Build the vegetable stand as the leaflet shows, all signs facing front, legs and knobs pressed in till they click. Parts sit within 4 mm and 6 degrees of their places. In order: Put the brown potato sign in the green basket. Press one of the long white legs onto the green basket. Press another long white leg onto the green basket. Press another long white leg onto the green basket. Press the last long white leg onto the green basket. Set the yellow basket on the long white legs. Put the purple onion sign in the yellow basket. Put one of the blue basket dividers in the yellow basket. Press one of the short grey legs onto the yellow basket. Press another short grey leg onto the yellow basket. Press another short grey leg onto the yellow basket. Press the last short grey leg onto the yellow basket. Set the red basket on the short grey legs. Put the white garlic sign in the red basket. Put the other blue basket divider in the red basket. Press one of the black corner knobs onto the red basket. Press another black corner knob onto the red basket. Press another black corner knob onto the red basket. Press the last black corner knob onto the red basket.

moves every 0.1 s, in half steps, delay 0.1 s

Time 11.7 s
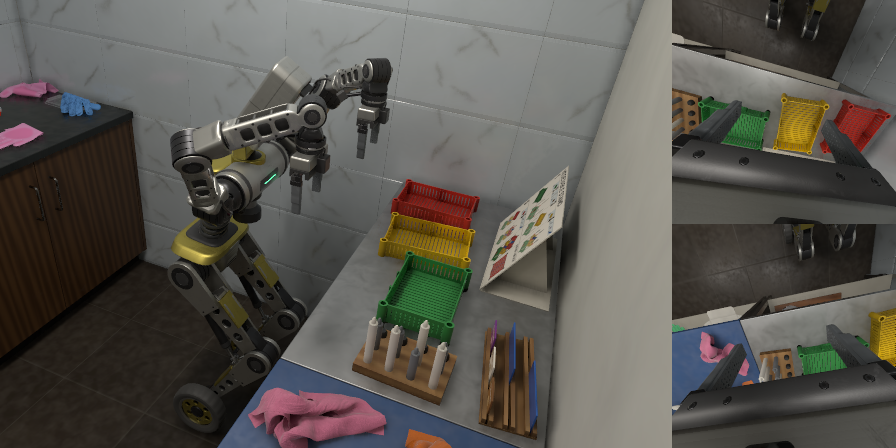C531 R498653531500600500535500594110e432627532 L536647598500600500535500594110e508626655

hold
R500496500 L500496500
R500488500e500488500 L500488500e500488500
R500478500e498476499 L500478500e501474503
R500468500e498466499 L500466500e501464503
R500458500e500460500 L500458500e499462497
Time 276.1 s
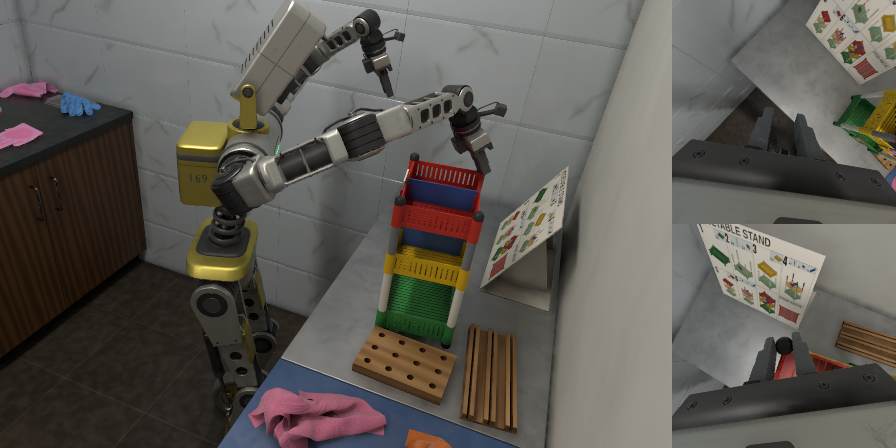C531 R607638561552584515527500404023e524601508 L553623652542591507516500401030e489614691

hold
hold
hold
hold
hold
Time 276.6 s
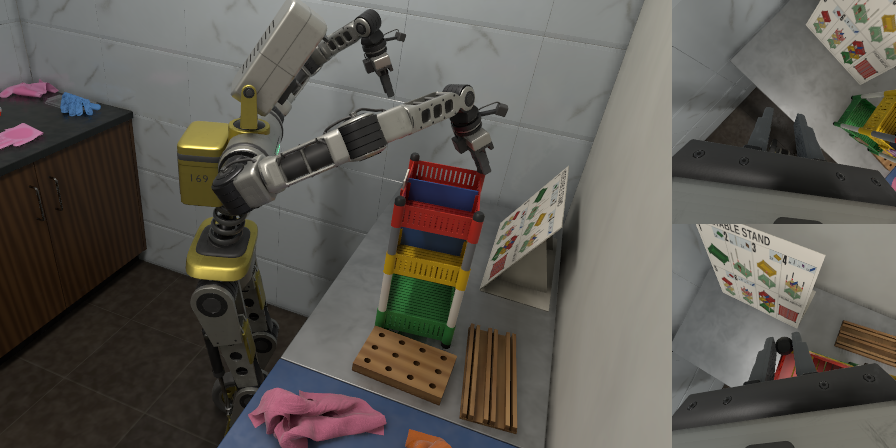C531 R608638561551585514527500404023e524601508 L553623652541591507516500401030e489614690

hold
hold
hold
R498502499498500504524
hold
hold
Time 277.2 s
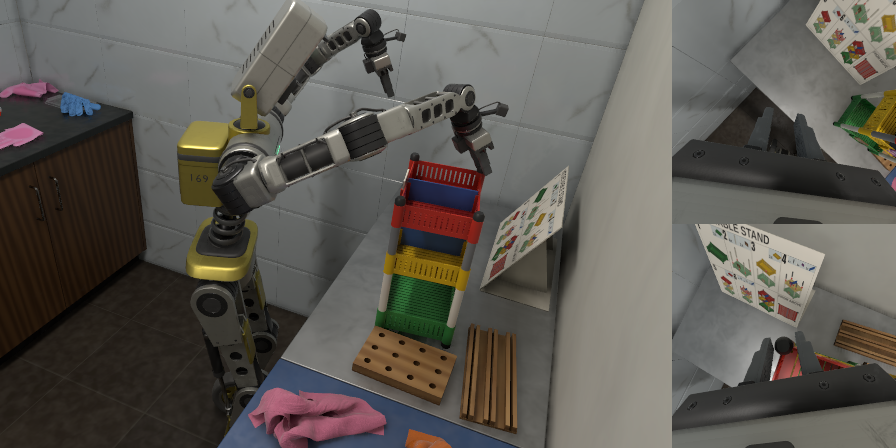C531 R608638561550586514527500404047e524601508 L554623652541591507516500401030e489614690

hold
R499496502
R497470501
R492436498
R476418495500504500500
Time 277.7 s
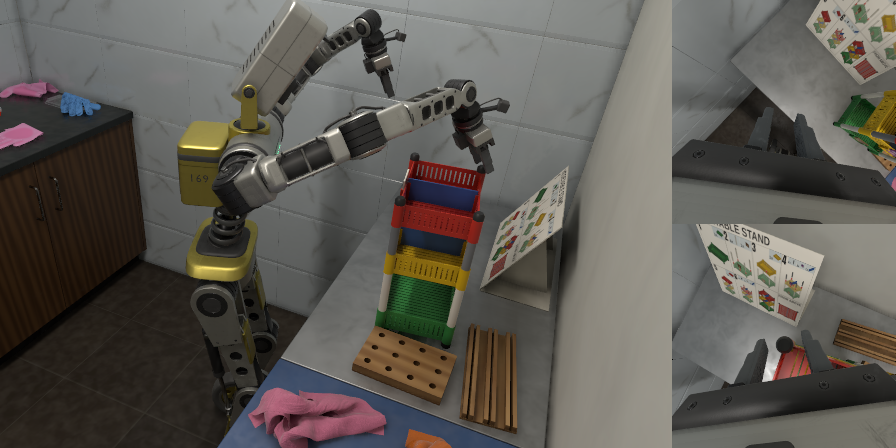C531 R607631561549586514527500404047e523599510 L554623652541591507516500401030e489614690

R456414491499510497500
R433430489499514497500
R414450487501514498540
R405472482501516498540
R401486481501516498540e439456446
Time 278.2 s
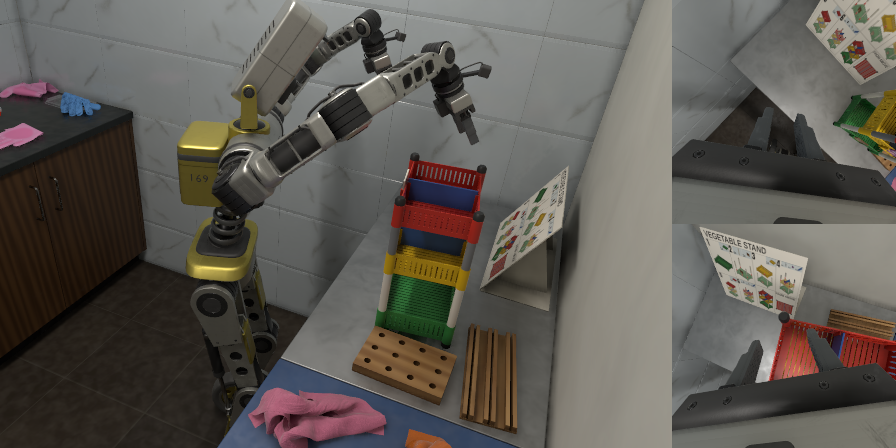C531 R590615558553585508517500401076e515589505 L553623652541591507516500401030e489614690

R399494480499516497523
R397498479499516497500
R398498477501516498500
R403498475501516498500
R438500482500510500500
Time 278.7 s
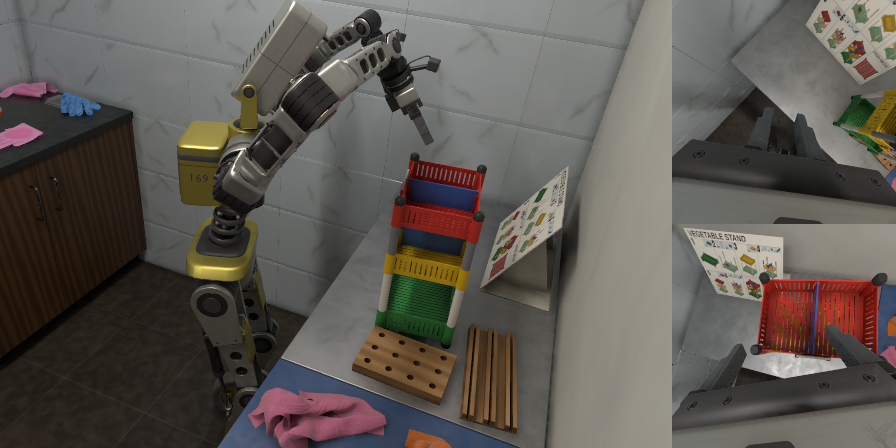C531 R560613551557582499500499400110e495578489 L553623652541591507516500401030e489614691

R478502494
hold
R502502501499500502500
hold
hold
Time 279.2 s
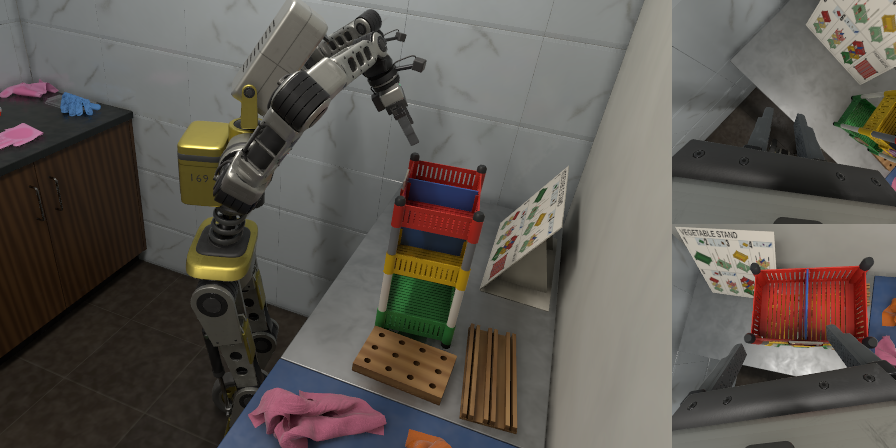C531 R557613550556583498498499400110e493578488 L553623652541591507516500401030e489614690

hold
hold
hold
hold
hold
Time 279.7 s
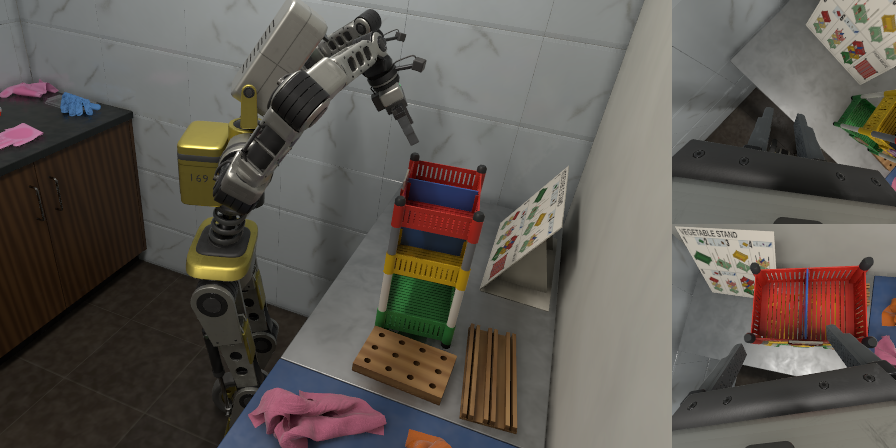C531 R557613550556583498498499400110e493578488 L553623652541591507516500401030e489614691

hold
hold
hold
hold
hold
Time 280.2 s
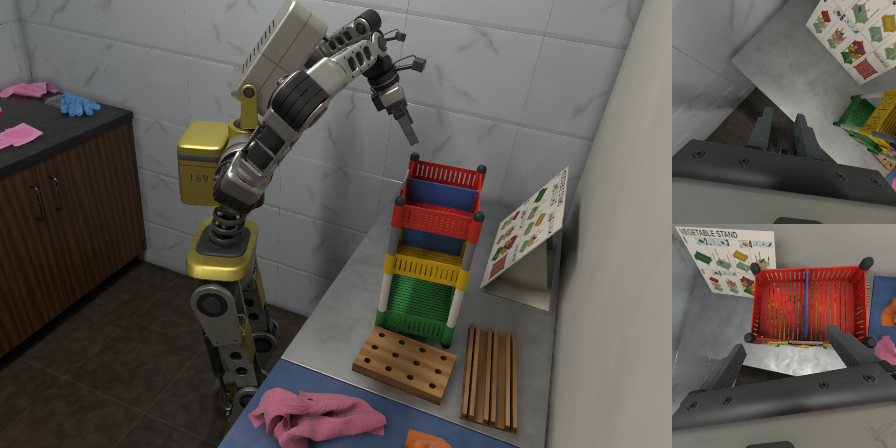C531 R557613550556583498498499400110e493578488 L553623652541591507516500401030e489614691

done
